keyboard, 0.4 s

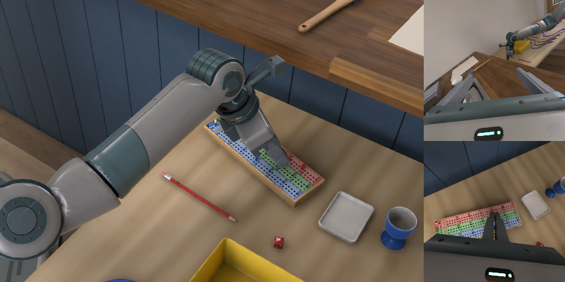R 135 757 683, 48 87 15, 31 0 -95, 3. L -47 478 1104, 50 29 -82, -85 34 -40, 128. Camera 797, 1 72 69, 100 -1 0

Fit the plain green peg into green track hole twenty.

R> f2 x3
